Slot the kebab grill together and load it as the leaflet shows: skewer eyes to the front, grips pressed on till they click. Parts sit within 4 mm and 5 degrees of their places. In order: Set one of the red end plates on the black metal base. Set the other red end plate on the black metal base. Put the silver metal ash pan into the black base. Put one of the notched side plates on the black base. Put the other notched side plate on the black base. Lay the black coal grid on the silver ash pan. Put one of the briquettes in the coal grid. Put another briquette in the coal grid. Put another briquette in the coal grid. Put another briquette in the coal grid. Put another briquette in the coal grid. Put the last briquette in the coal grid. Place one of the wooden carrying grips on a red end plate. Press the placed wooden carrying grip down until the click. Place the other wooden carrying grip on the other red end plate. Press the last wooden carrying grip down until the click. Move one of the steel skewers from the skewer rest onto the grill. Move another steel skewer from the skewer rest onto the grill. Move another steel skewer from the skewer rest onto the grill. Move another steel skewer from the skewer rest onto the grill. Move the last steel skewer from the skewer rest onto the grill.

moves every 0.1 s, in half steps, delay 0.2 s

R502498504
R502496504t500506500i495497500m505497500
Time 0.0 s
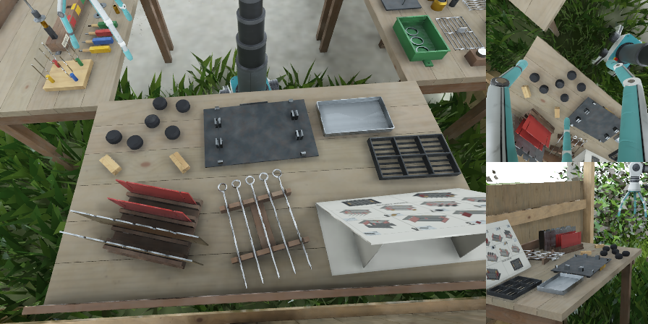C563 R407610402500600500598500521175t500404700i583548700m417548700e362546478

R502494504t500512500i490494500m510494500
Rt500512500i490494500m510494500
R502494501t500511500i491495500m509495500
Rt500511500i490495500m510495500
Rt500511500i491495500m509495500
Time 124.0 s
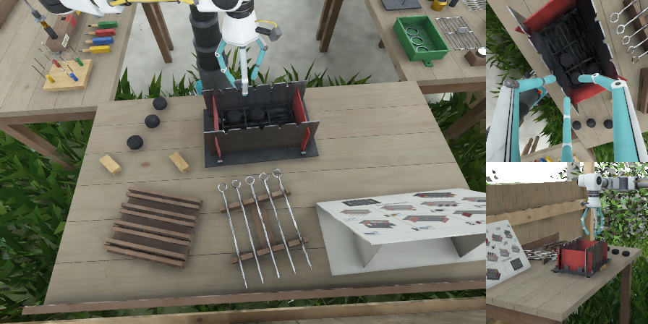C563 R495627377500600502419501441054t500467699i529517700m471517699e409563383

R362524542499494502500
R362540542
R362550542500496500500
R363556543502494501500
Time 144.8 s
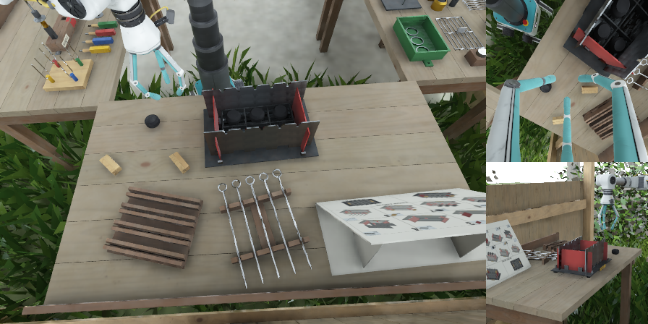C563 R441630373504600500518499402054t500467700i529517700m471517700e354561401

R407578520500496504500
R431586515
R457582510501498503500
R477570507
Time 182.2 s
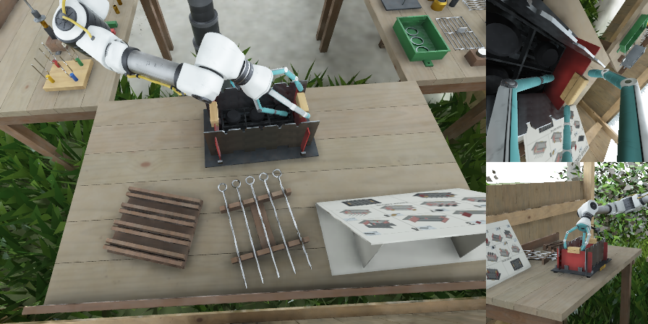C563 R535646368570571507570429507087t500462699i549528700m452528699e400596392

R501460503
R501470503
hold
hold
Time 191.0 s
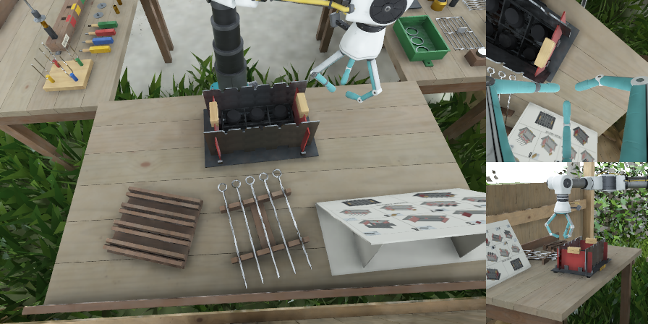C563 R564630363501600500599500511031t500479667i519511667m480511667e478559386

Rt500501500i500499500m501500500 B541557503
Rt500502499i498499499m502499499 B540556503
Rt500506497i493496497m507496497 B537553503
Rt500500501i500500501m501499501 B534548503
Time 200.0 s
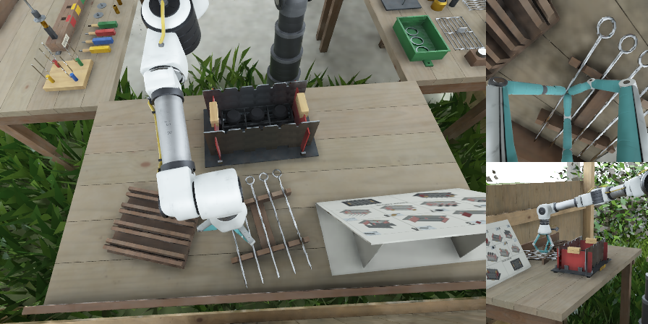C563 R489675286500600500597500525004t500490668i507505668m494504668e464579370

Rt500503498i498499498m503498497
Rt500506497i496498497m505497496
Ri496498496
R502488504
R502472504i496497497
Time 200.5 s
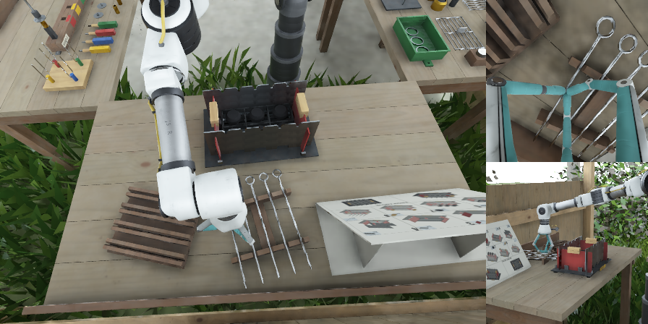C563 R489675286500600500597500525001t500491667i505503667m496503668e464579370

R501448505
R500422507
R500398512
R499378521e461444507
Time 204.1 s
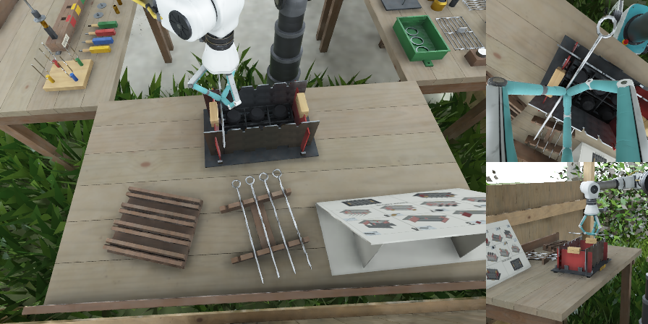C563 R482640366491600499599509510001t500492667i505504667m496503668e413557414

R503514506
R505530508500502500500
R505540508
R504542505
R503538502
R502534504
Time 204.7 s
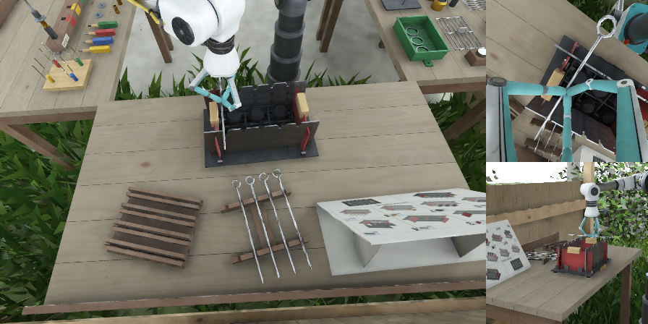C563 R482643367491600499599509510001t500492667i505504667m496503668e414557413

R502524504
hold
hold
hold
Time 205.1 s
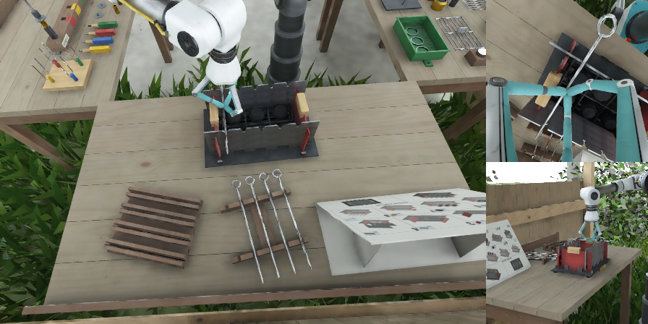C563 R482649367491600499599509509000t500492666i505504668m496504668e414558412

hold
Rt500501500i499498498m501498498
Rt500497501i503501499m496501499
Rt500494502i506503500m493503500
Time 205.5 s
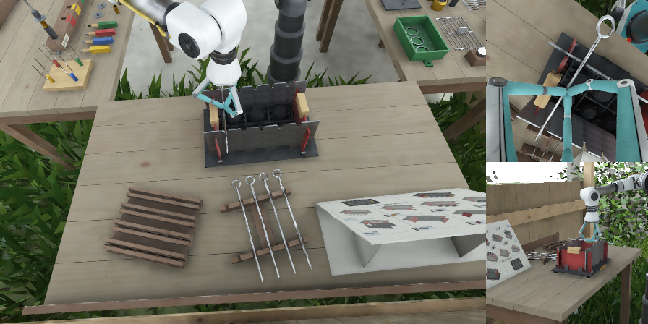C563 R482650367491600499599509509000t500492666i505504667m496504668e414558412

R499500502t500494502i507503501m492503501
Rt500494502i504502501
R499496502t500494502m498501500
R501482503
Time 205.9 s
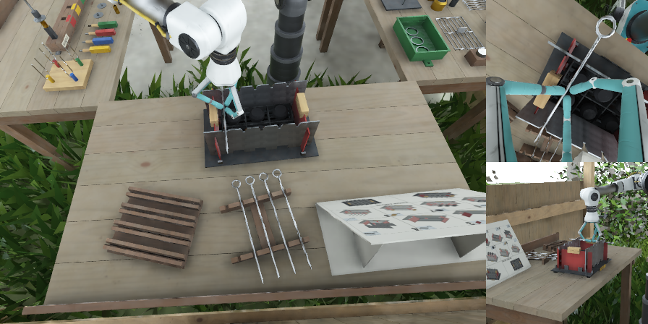C563 R482650367491600499599509509012t500489666i512507667m489507668e414558412

R502464501t500495503
R503440499t500496503
R505424496
R508422482501498498500t500502499
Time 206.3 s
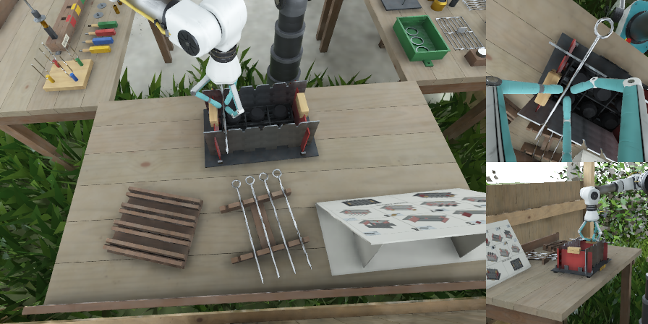C563 R482647367491600499599509509017t500484668i512507667m488507668e414558412

R511434465
R516454437501496498500t500502499
R520474412499494497500
R523496390499492497500e538508436
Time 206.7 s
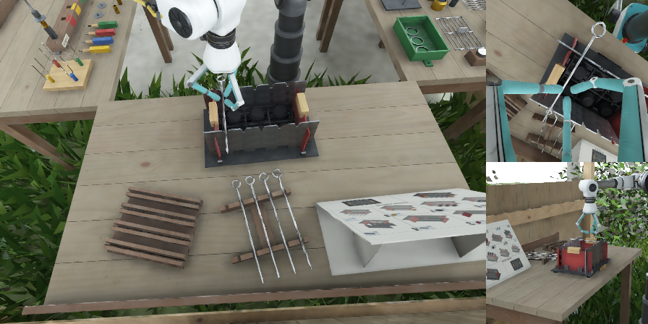C563 R483636363492600499599508510016t500485668i512507667m488507668e414557412

R525514378500492496500e547508428
R528528370500492496500
R527538367498492496500
R527546367498492496500
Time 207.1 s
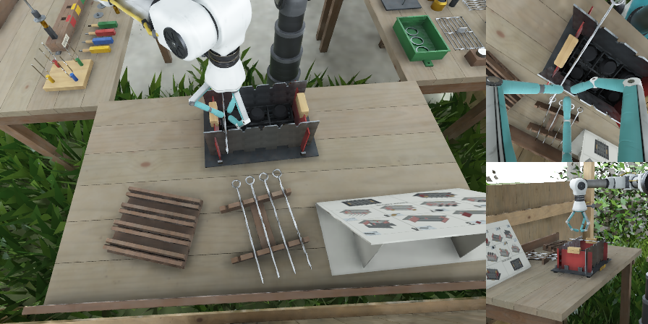C563 R487636347494600500599506514016t500485668i512507667m488507668e420558402

R525550371498492496500
R527554372498492496500
R527556372498492496500
R527554372498492496500
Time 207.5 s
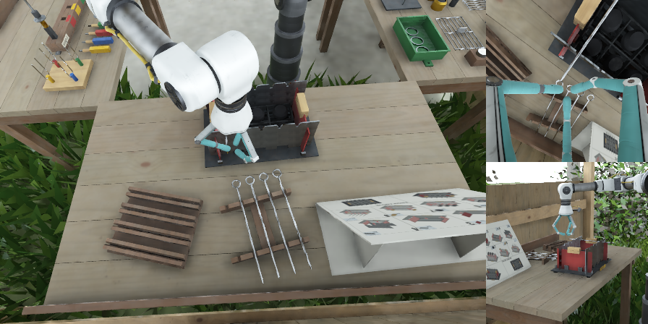C563 R491643325496600500598504518016t500485668i512507667m488507668e430561390

R526554374498492496500
R526550381498494496500
R524546391498494496500
R520538412
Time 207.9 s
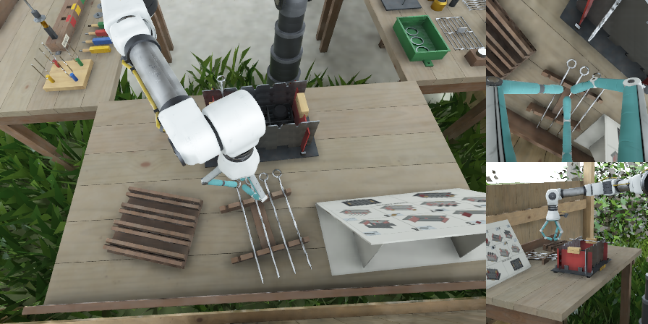C563 R495652305498600501597501523016t500485668i512507667m488507668e444566379

R514528434498496499500
R509516461
hold
R502500497
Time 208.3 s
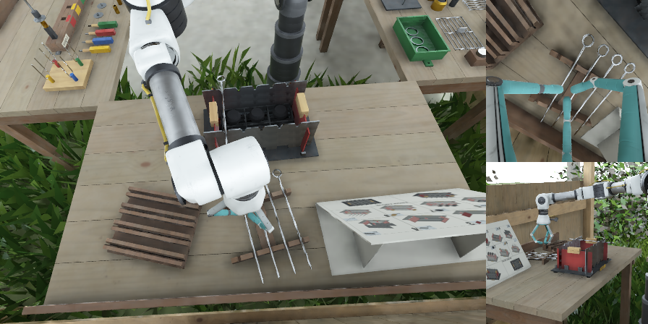C563 R498659291500600501597500525016t500485668i512507667m488507668e459570371

hold
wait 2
R501518503t500497500i503502500m497501500
R501540503498498499500
R503564502i502501500m498501500
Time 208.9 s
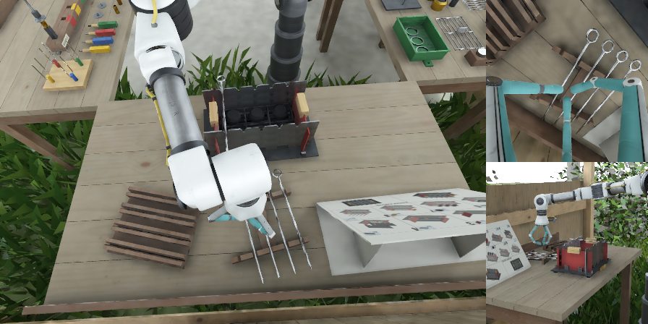C563 R499660289500600500597500525016t500485668i512507667m488507668e462571370

R503572502
R501568503
R501558503
R501538503
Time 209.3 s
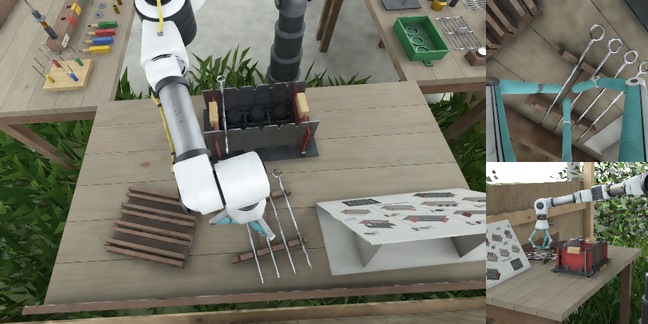C563 R499668289500600500597500526022t500483668i515509668m485508668e464575370

hold
hold
hold
hold
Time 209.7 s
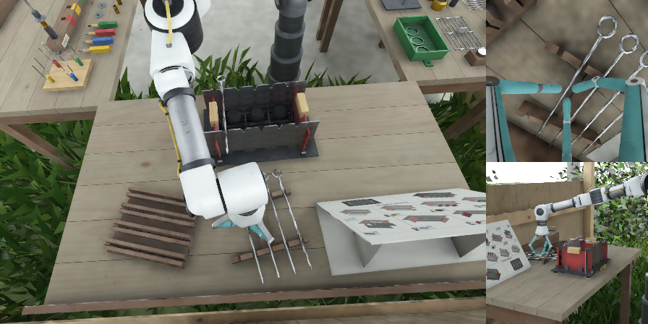C563 R499675289500600500597500526022t500483668i515509668m485508668e466578370

Rt500503500i498498500m503499500
Rt500506500i496497500m505498500
Ri496498500m504498500
Rt500506500i495498500m504497500
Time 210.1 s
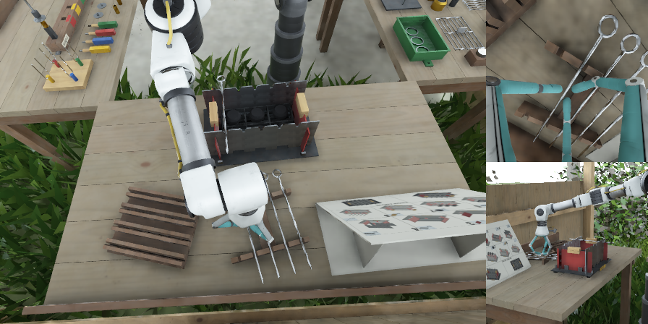C563 R499676289500600500597500526018t500485668i514508667m487508668e466579370

Rt500506500i496498500m504497500
Rt500502500i496497500m504497500
Rt500500499i496497500m500500499
Ri495497500
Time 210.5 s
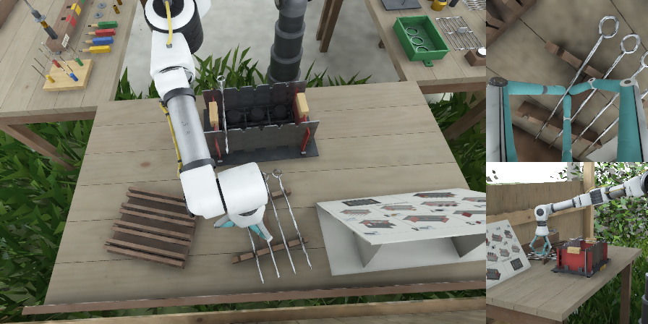C563 R499676289500600500597500526007t500491669i508506668m491505668e466579370

Ri495497500m499500500
Rt500504498i498498498m503498499
Rt500506497i497497496m506496498
Rt500507496i496496495m506496497
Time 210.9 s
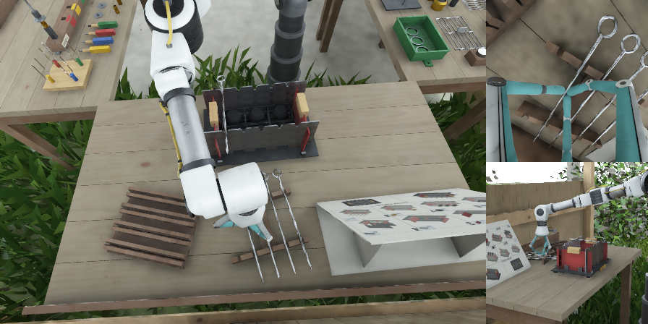C563 R499676289500600500597500526005t500489668i504504669m491505667e466579370

R501494503
R501478503
R501458503i496496497m504497498
R502432504
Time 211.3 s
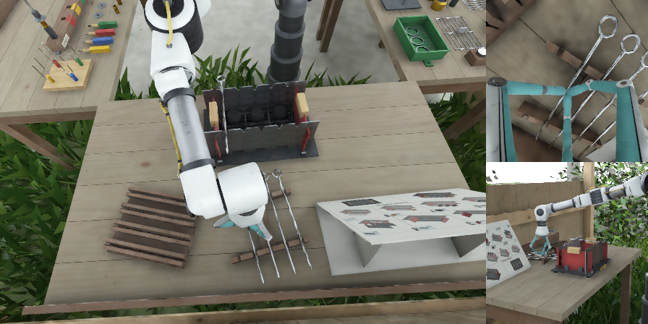C563 R499676289500600500597500526002t500491667i504504667m494504666e466579370

R501408505
R501384510
R500366519
R499362537500502500500e450438514
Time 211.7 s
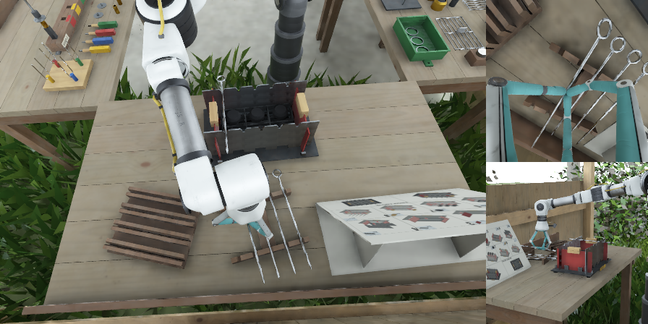C563 R499666289500600499597500526001t500491667i504504667m494504666e463575370

R499368557500504500500
R498386587502506501500
R496406609503506499500
R495430631503508499500
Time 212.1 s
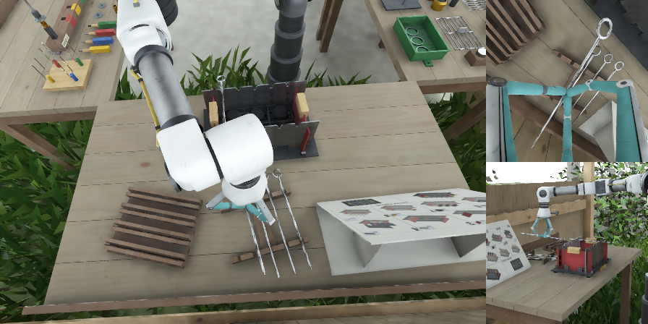C563 R499646294500600499597500525001t500491667i504504667m495504666e455565372

R495450646503508499500
R495470655502510501500
R495482657502510501500
R495490657503510499500
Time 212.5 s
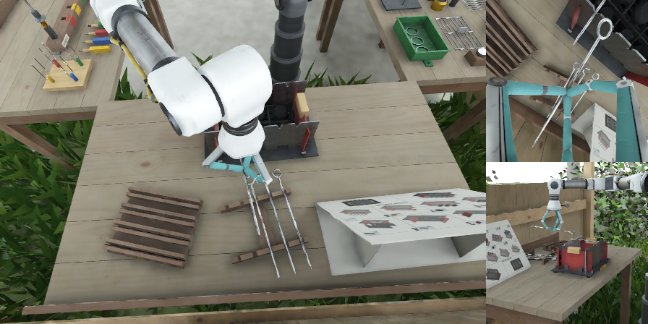C563 R498635313500600499598500521001t500491667i504504667m495504666e441560381

R495494657503508499500
R495500657503508499500
R495506657503508499500
R497518651503508499500
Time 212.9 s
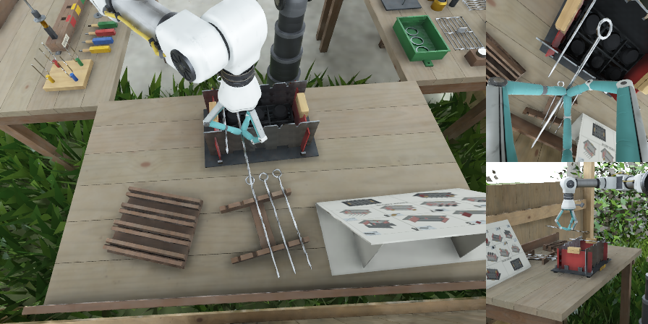C563 R497633337500600499599500516001t500491667i504504667m495504666e428559392

R497530640503508499500
R497542612
R498552582502506501500
R501554549
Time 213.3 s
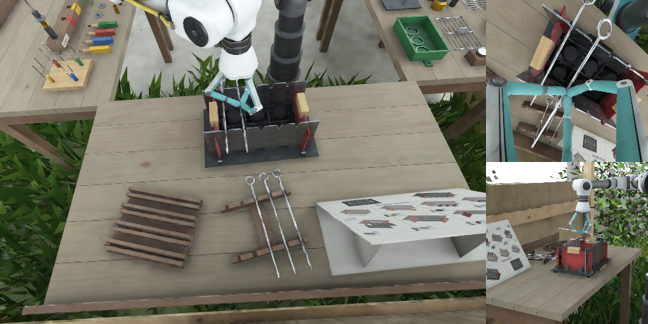C563 R496637360500600499599500512001t500491667i504504667m495504666e419559404

R502552524
R501546510
R501542505
R501528503
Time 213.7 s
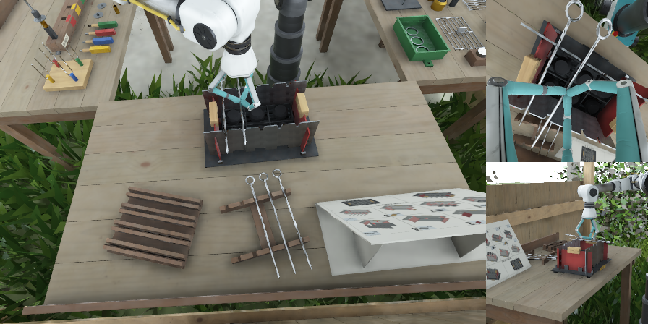C563 R495645368500600499600500510001t500491667i504504667m495504666e417559407

hold
hold
hold
hold
